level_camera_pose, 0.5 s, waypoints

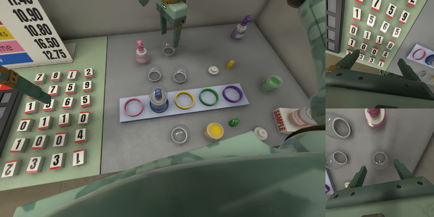R 26 315 440, 1 100 0, -50 0 87, 78. L -315 229 108, 0 100 1, 96 0 29, 110. Base. Camera 1192, 0 92 40, 100 0 0
R507579360501600500450500587078 L421557277500600501596500529110 B500500500

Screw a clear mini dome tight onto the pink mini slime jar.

R507590360500600500451500587078 L421557277500600500596500529110
